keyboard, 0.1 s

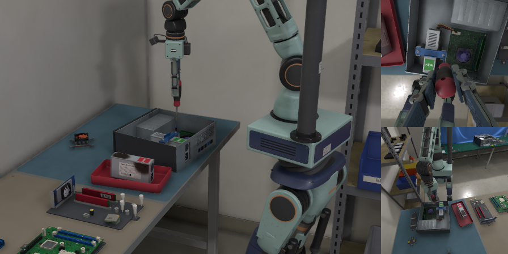R -51 682 1995, 0 100 1, 11 -1 99, 29. Base. Camera 945, 0 38 92, 100 0 0

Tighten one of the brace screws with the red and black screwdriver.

> a1 r1 q12 x9
